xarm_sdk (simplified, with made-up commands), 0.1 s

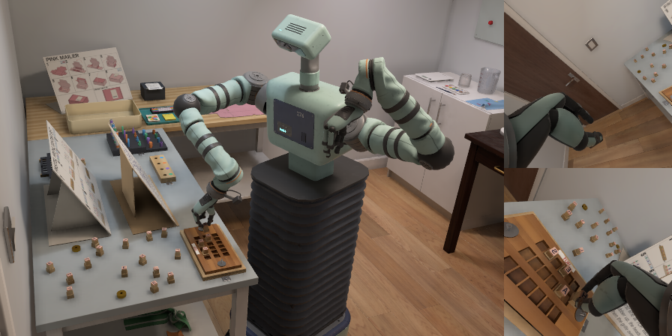R 457 -17 75, -23 -11 -97, 91 -37 -17, 3, tips 12 27 105, 13 49 106, 6 37 55. L 399 402 472, 0 0 -100, -100 0 0, 10, tips 13 -23 105, 13 -56 106, 6 -36 62. Base. Camera 1321 1081 970, -62 -65 -44, -74 67 5
right.set_servo_cartesian([457.0, -17.2, 74.8, -170.0, 10.8, 69.6])
right.set_gripper_position(36)
right.move_thumb(12.3, 27.3, 104.6)
right.move_index(13.1, 49.4, 105.7)
right.move_middle(5.7, 37.3, 55.5)
left.set_servo_cartesian([399.4, 401.6, 471.9, -179.8, -0.2, -89.7])
left.set_gripper_position(107)
left.move_thumb(13.1, -23.3, 104.7)
left.move_index(13.1, -55.6, 105.8)
left.move_middle(5.6, -36.4, 61.9)
base.move(0.0, 0.0, 0.0)

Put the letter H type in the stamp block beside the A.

right.set_servo_cartesian([457.0, -16.4, 59.3, -169.5, 10.5, 68.7])
right.set_gripper_position(0)
right.move_thumb(13.5, 34.7, 102.9)
right.move_index(13.9, 43.3, 103.7)
right.move_middle(5.6, 37.2, 56.2)
left.set_servo_cartesian([399.9, 401.3, 471.8, -179.8, -0.2, -89.7])
left.set_gripper_position(111)
left.move_thumb(13.2, -23.0, 104.7)
left.move_index(13.1, -55.3, 105.8)
left.move_middle(5.6, -36.4, 62.1)
